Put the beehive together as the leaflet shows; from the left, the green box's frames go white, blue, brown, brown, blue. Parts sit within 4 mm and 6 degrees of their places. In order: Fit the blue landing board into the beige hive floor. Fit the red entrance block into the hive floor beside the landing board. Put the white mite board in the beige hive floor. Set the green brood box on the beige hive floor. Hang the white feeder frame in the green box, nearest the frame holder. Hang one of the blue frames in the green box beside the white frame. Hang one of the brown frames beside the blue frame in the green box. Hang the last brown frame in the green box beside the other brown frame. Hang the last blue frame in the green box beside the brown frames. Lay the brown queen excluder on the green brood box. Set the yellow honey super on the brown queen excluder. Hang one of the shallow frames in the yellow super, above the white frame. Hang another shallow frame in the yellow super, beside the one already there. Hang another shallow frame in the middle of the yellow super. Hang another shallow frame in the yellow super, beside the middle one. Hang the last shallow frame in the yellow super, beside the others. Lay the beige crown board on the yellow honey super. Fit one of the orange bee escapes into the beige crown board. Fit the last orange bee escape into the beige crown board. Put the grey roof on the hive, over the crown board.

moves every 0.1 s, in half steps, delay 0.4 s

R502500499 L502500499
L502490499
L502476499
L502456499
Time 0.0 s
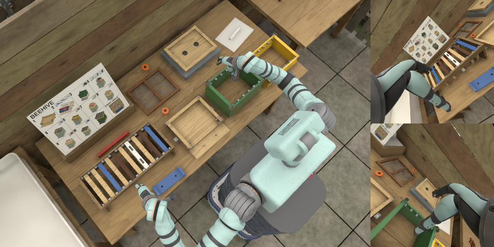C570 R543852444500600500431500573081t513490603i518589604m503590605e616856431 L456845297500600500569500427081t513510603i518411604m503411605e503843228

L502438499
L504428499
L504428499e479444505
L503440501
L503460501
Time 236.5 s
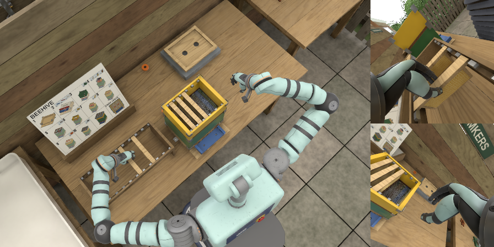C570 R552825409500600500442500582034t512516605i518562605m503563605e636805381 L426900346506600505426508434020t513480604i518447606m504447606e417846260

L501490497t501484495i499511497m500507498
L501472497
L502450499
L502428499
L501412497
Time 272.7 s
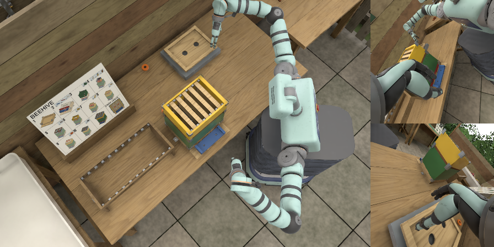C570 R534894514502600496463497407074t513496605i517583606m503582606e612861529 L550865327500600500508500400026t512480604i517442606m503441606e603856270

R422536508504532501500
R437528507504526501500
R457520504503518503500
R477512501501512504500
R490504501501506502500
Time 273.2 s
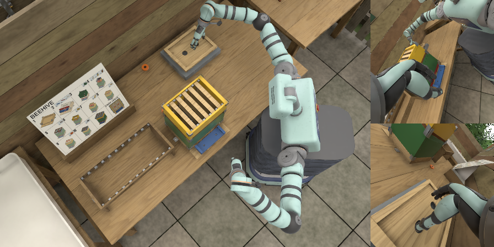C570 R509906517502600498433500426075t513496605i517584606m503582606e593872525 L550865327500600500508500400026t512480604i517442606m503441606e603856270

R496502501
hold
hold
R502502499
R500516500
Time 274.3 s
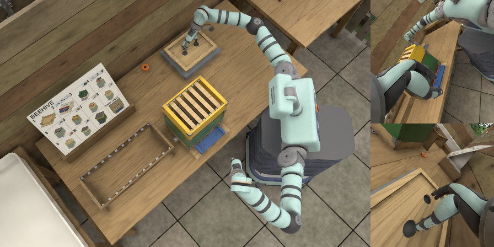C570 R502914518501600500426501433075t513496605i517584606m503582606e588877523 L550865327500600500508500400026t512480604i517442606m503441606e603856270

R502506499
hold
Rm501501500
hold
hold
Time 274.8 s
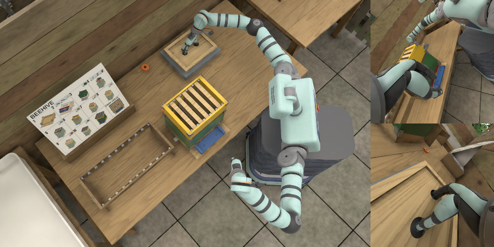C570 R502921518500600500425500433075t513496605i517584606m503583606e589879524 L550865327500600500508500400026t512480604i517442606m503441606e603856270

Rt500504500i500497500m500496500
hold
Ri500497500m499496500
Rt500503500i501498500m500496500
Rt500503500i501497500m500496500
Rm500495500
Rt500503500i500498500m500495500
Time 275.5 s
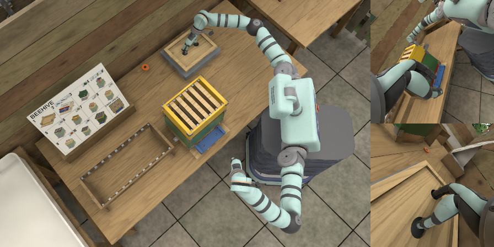C570 R502921518500600500425500433068t513500605i517580606m503579606e589879524 L550865327500600500508500400026t512480604i517442606m503441606e603856270

Rt500503500i500498500m500495500
Rm500495500
Rt500503500i500498500m500500499
Rt500498500i500498500
Rm500501500
Ri500498499
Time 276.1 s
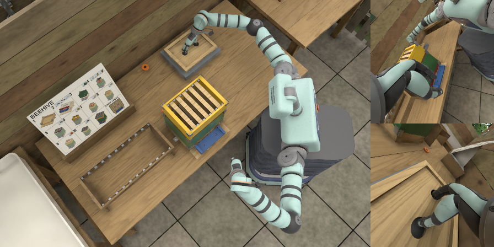C570 R501921518500600500425500433058t513504605i518576606m504572606e589879524 L550865327500600500508500400026t512480604i517442606m503441606e603856270

Rt500498499i500498499
Ri500497500
Rt500498500i500494500
Rt500499500
Rt500506501i500498500m500499500
Rt501514500i500495500m500496499
Rt501521499i499491499m500494499
R502490499t501520499i499488499m500494499
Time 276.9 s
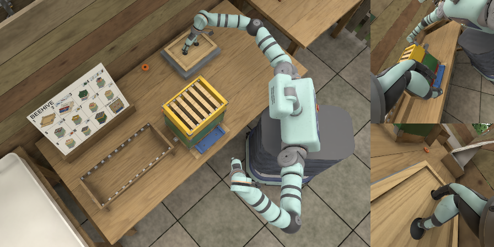C570 R501921518500600500425500433059t513500604i518570605m504573606e589879524 L550865327500600500508500400026t512480604i517442606m503441606e603856270

R502470499t501520498i499485498m500493499
R502444499
R502418499
R504404494
R507402483
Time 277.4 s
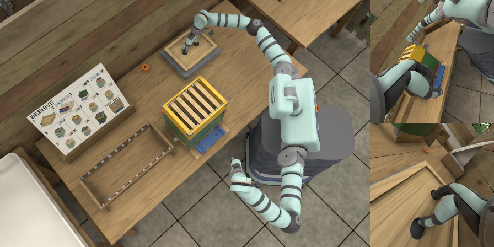C570 R501918518500600500425500433053t513505605i517570605m504571605e589878523 L550865327500600500508500400026t512480604i517442606m503441606e603856270

R509406465
R513414447
R518422435
R520428428
R518432424
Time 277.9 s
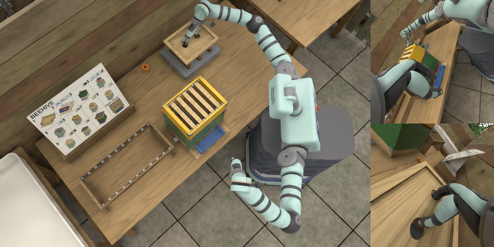C570 R502893514500600500425500433053t513505605i517570605m503571605e587869522 L550865327500600500508500400026t512480604i517442606m503441606e603856270

R518432424
R520432423
R520432423e483470481
R519434426t500520498e480468477
R518436428
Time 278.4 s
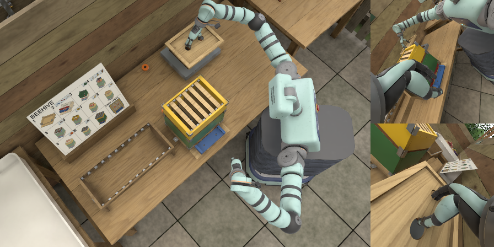C570 R507873494500600501425501433053t513505605i517570605m503571605e587862520 L550865327500600500508500400026t512480604i517442606m503441606e603856270

R516448442
R512464460
R509478476
R505490490
R502496495
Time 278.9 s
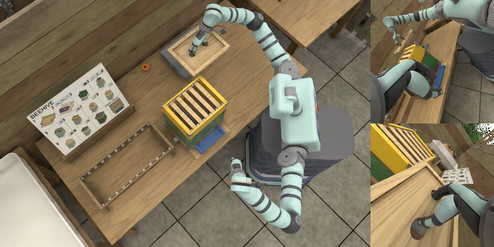C570 R511857476500600501425500433053t512505605i517570605m503571605e583855515 L550865327500600500508500400026t512480604i517442606m503441606e603856270

hold
hold
hold
B500503500
B501512500
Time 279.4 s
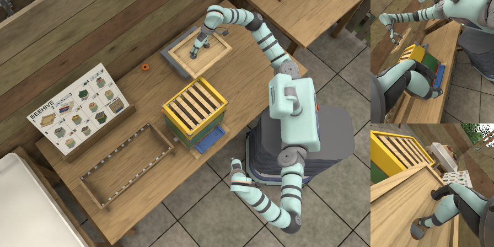C570 R512853471500600500425500433053t512505605i517570605m503571605e581853513 L550865327500600500508500400026t512480604i517442606m503441606e603856270

B501524499
R501496491 B502536498
B503546499
B503554499
B503559498
B503561498
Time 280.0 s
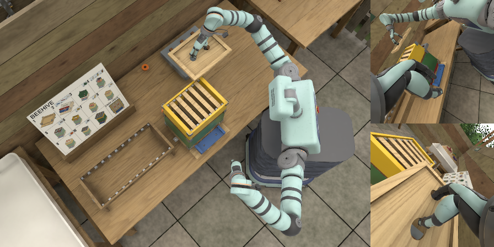C570 R512854465500600500425500433053t512505604i517570605m503571605e580853503 L549865321500600500507500400026t512480604i517442606m503441606e602856261

B503561498
B503558498
B503553499
B503546499
B502536499
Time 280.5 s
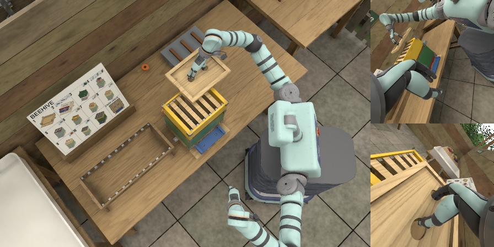C570 R509853433500600500425500434053t512505605i517570605m503571605e578853471 L545865289500600500507500400026t512480604i517442606m503441606e597856229

B501524499
B501511500
hold
hold
hold
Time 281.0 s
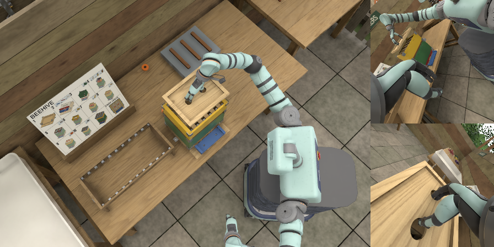C570 R506853409500600501425501434053t512505605i517570605m503571605e576853451 L542865265500600501506501400026t512480604i517442606m503441606e594856208

hold
hold
hold
R502504495
R502510489497500499500
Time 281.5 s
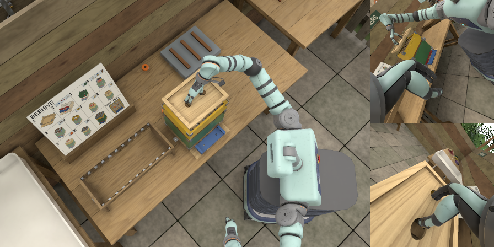C570 R506853408500600500425500434053t512505605i517570605m503571605e575853448 L542865263500600500506500400026t512480604i517442606m503441606e594856206

R503514490
R503514497
R504508499
R502502499
hold
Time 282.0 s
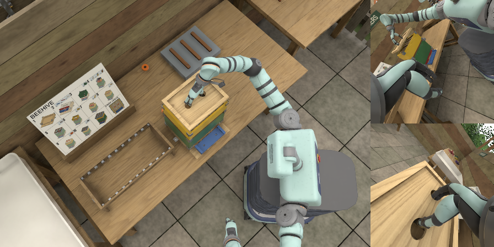C570 R506855406501600499425500434053t512505604i517570605m503571605e575854449 L542865263500600500506500400026t512480604i517442606m503441606e594856206

hold
hold
R504510499500498500500
R504520499
R503522501
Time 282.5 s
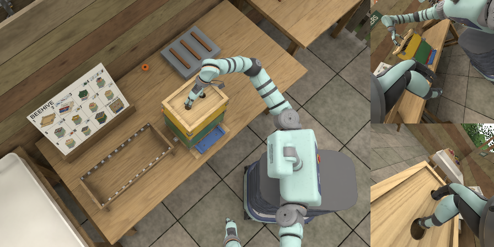C570 R506857406501600499425500434053t512505604i517570605m503571605e576855449 L542865263500600500506500400026t512480604i517442606m503441606e594856206

R503520501
R502518499
R502514499
R502510499
hold
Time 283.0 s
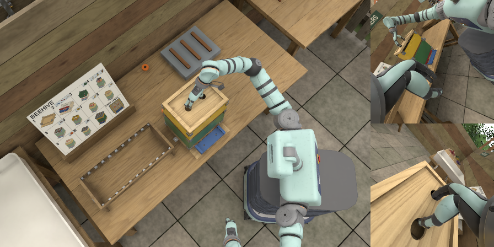C570 R506861406501600499425500434053t512505604i517570605m503571605e577857451 L542865263500600500506500400026t512480604i517442606m503441606e594856206

hold
R502502499t501515499i500489499m500496500
Rt500505500i500496500m500498500
Rt500499500i500501500m500501500
R503502501t500499500i500501500m500501500
Rt500499500i500502500m500502500
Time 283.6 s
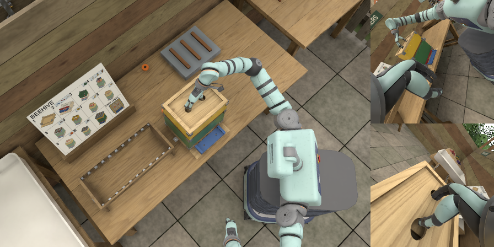C570 R506864405501600499425500434055t512504604i518570605m503571605e577858452 L542865263500600500506500400026t512480604i517442606m503441606e594856206

Rt500498500i500502500m500503500
Rt500495500i500507500m500507500
Rt501494500i500509500m500510500
Rt501497500i500507500m500511500
Ri500503500m500509500
R502498499
R502482499
R502464499m500498500
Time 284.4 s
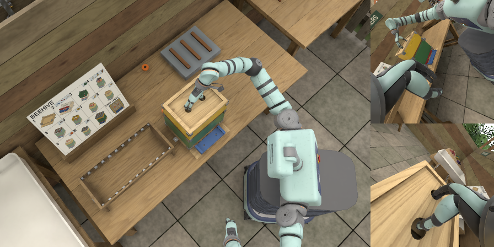C570 R506864406501600499425500434071t512497604i518580605m503580605e577858452 L542865263500600500506500400026t512480604i517442606m503441606e594856206

R504452499m500496500
R504446501m500496500
R502444499m500497500
R502446499
R502454499
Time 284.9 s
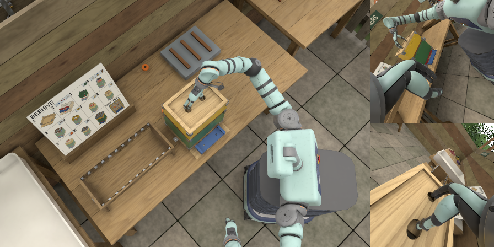C570 R506857406501600499425500434072t513498604i518581605m504583605e575855449 L542865263500600500506500400026t512480604i517442606m503441606e594856206

R503466501
R502480499500500500500
R502490499
R503496501
hold
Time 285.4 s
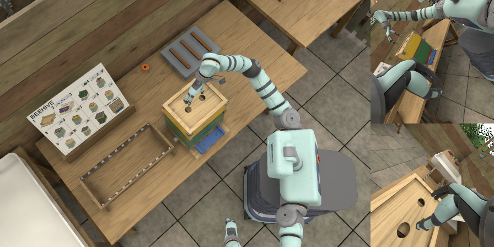C570 R506844406501600499425500434071t513498604i518581605m504581605e573848444 L542865263500600500506500400026t512480604i517442606m503441606e594856206

hold
hold
B503499500
B513494501
B526489501
B537484502
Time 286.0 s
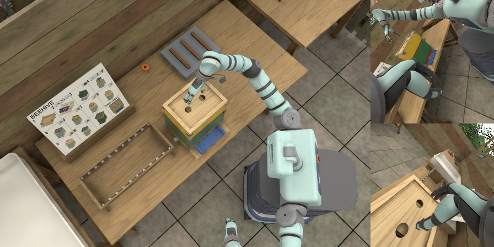C570 R506843406501600499425500434071t513498604i518581605m504581605e573847443 L542865263500600500506500400026t512480604i517442606m503441606e594856206

B546480502
R501500502 B550478502
B550478502
B547479503
B540482502
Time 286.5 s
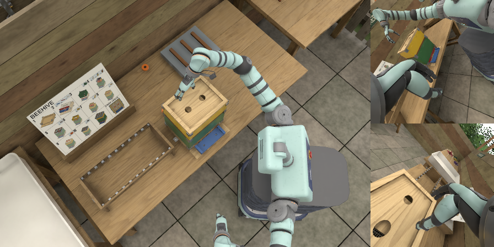C570 R490843412501600499425500433071t513498604i518581605m504581605e556847450 L527865270500600500507500400026t512480604i517442606m503441606e579857213

B529487501
B517493501
hold
hold
hold
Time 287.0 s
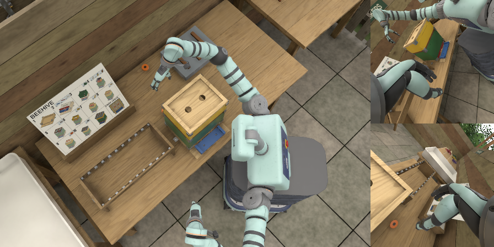C570 R466844424502600499426500433071t513498604i518581605m504581605e533847462 L504865282501600500508500400026t512480604i517442606m503441606e558856224

hold
hold
hold
hold
hold
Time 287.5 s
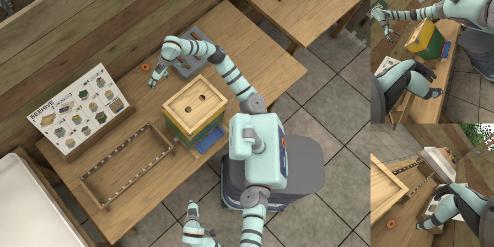C570 R466843424501600499426500433071t513498604i518581605m504581605e531847462 L503865282500600500508500400026t512480604i517442606m503441606e556856225

hold
R503520501500496500500t500503500i500498500m500497500
R503542501500492500500t500506500i500495500m500494500
R503568501500488500500
R503588501500484500500t500501500i500499500m500499500
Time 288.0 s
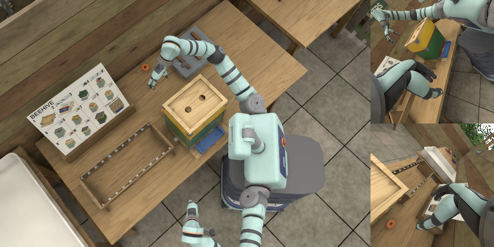C570 R465843424501600499426500433071t513498604i518581605m504581605e531847462 L503865282500600500508500400026t512480604i517442606m503441606e556856225

R503598503500480500500t500506500i500496500m500498500
R503602503500480500500t500501500i500498500m500499500
R504602501500480500500t500504500i500498500m500498500
R504604501500480500500t500499500m500500501
R503604501498480501500
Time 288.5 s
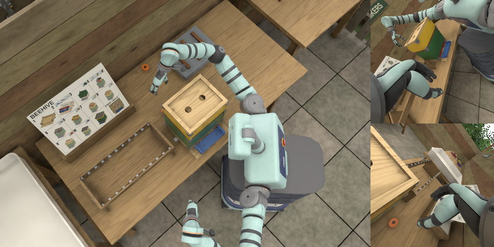C570 R466863424501600500436500423061t513503604i518576605m504576605e534858469 L503865282500600500508500400026t512480604i517442606m503441606e556856225

R503604501498480501500
R503604501500480500500
R503602501501480502500m500500499
R503598501501480502500
R503590501500482500500
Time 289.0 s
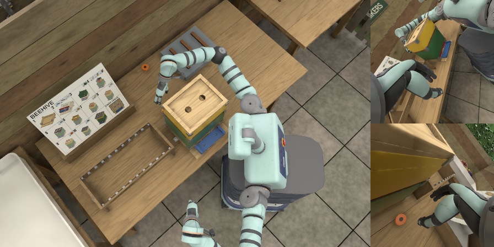C570 R466892424501600499452500412058t513505604i518574605m504575606e538870475 L503865282500600500508500400026t512480604i517442606m503441606e556856225

R503566501500488500500
R503542501500492500500
R502522499
R502510499
hold
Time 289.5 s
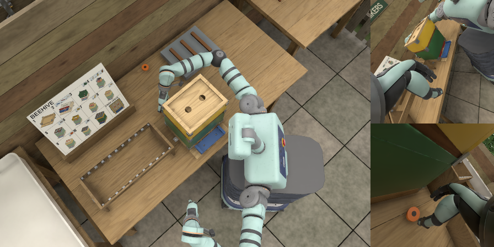C570 R466917425500600499467499406058t513504604i518574605m504575605e538880476 L503865282500600500508500400026t512480604i517442606m503441606e556856225

hold
R503500501
hold
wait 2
R500516500
R501534502502498499500
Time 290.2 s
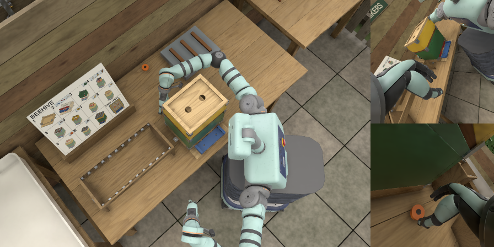C570 R466920425500600499469500405058t513504604i518574605m504575605e538882476 L503865282500600500508500400026t512480604i517442606m503441606e556856225

R501542502
R500544500
R502536499
R503524501
R503512501
R502504499
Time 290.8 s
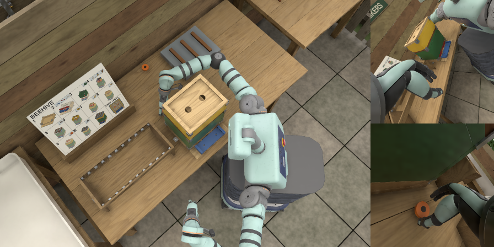C570 R466929425501600500470500405058t513504604i518574605m504575605e537885476 L503865282500600500508500400026t512480604i517442606m503441606e556856225

R502502499
hold
hold
Rt500503500i500497500m500497500
Rt500505500i500495500m500495500
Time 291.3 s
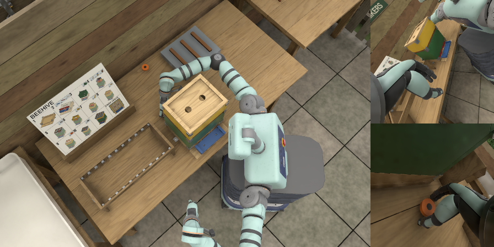C570 R466933425501600500469500405058t513504604i518574605m504575605e537887476 L503865282500600500508500400026t512480604i517442606m503441606e556856225

hold
Rt500505500i500495500m500495500
Rt500504500i500495500m500495500
Rt500504500i500495500m500495500
Rt500504500i500495500m500495500
Rt500504500i500495500m500495500
Rt500504500i500495500m500495500
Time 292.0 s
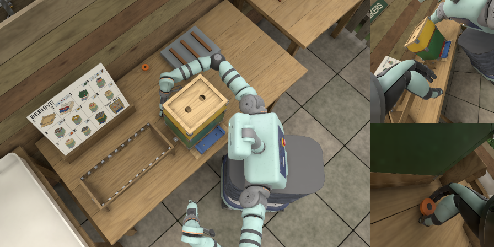C570 R466933425501600500469500405047t513510604i518569605m504569605e537887476 L503865282500600500508500400026t512480604i517442606m503441606e556856225

Rt500499500i501500500m500495500
Rt500503500i500498500m499500500
Rt500509499i500495499m500499500
Rt501515497i499491498m500498499
Rt501515497m500497499
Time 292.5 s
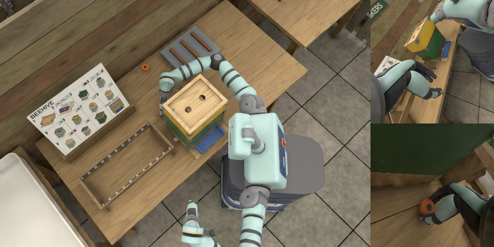C570 R466933425501600500469500405038t513512605i518563606m504562605e537887476 L503865282500600500508500400026t512480604i517442606m503441606e556856225

R502496499t501515497i500490498m500495498
R502482499m500494499
R502462499i500489498
R502436499
R502416499
R502406499
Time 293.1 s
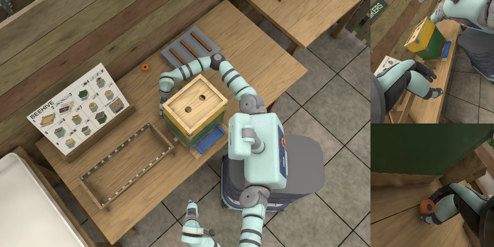C570 R466932425501600500469500405035t513515604i518562605m503562605e537886476 L503865282500600500508500400026t512480604i517442606m503441606e556856225

R500400500
R502398499
R502400499
R502400499
R502400499
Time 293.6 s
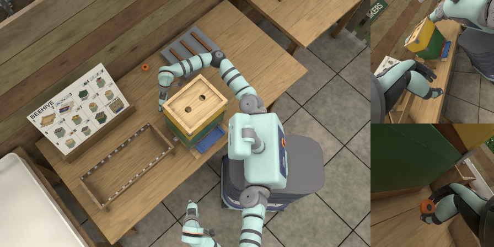C570 R466914425500600500469500405035t513515604i518562605m503562605e537879475 L503865282500600500508500400026t512480604i517442606m503441606e556856225

R502400499
R502400499
R507400496
R514402491
R527408480
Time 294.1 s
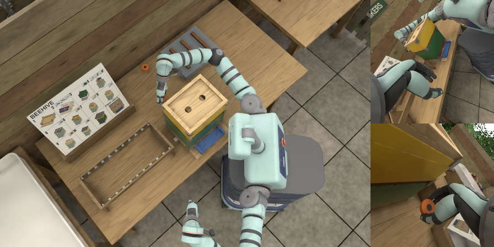C570 R466882425501600500470500405035t513515604i518562605m503562605e532865470 L503865282500600500508500400026t512480604i517442606m503441606e556856225

R540418467
R555432456
R567448447
R573464443
R575476440
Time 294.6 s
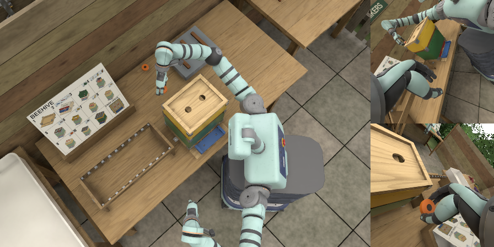C570 R470855421501600500469500405035t513515604i518562605m503562605e530853464 L503865282500600500508500400026t512480604i517442606m503441606e556856225

R575490440e511496507
R568506445
R550532462
R530550477
R516548490
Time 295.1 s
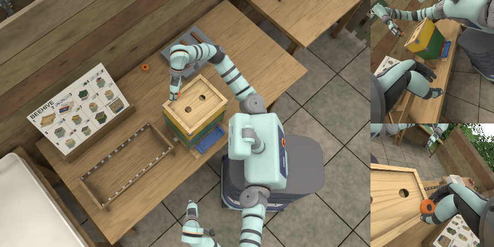C570 R489844406500600501469501405035t513515604i518562605m503562605e533849465 L503865282500600500508500400026t512480604i517442606m503441606e556856225

R508536497
R504522499
R502510499
hold
R502502499
